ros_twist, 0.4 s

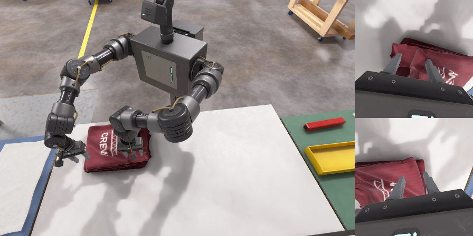R 668 -110 133, -5 8 -100, 74 -67 -9, 48. L 504 84 122, 3 -4 -100, 67 -74 5, 64. Base. Camera 718 523 956, -50 -36 -79, -56 83 -3

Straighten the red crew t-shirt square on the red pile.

right_twist: {linear: {x: 0.002, y: 0.005, z: -0.059}, angular: {x: 0.01, y: 0.01, z: 0.02}}
right_gripper: {position: 0.048}
left_twist: {linear: {x: 0.000, y: 0.000, z: 0.000}, angular: {x: 0.00, y: 0.00, z: 0.00}}
left_gripper: {position: 0.064}
cmd_vel: {linear: {x: 0.000, y: 0.000}, angular: {z: 0.000}}
